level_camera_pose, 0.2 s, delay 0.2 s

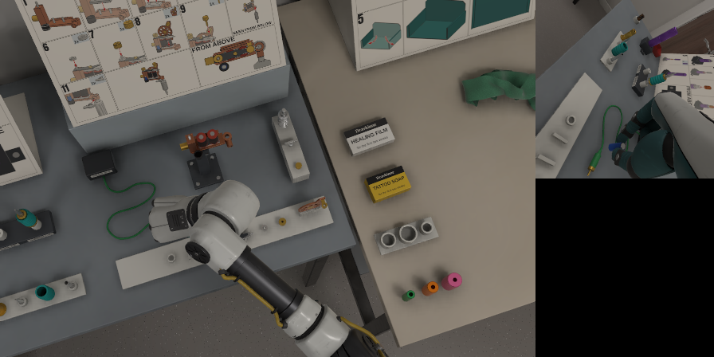R -170 1211 283, -8 95 30, -97 0 -25, 0, tips 15 37 124, 17 56 125, 7 45 63, -10 42 56, -22 41 51. Base. Camera 1327, 0 96 29, 100 0 0
R458803321492595530403500475000t500500500i500500500m500500500r500500500l500500500 B500500500

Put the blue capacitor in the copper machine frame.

R464786339491595530404500472000t501510496i501489496
